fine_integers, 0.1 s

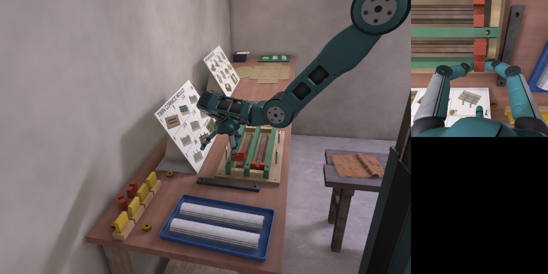R 430 -266 104, -11 1 -99, 62 78 -5, 84, tips 0 -19 153, 16 9 152, -100 57 133. Base. Camera 359 715 701, 15 -87 -47, -99 -13 -8
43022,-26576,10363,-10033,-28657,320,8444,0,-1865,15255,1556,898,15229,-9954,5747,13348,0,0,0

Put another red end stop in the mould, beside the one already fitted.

43033,-26528,10359,-9950,-28638,323,6945,0,-1231,15021,716,412,14810,-9980,5773,13316,5,0,-1
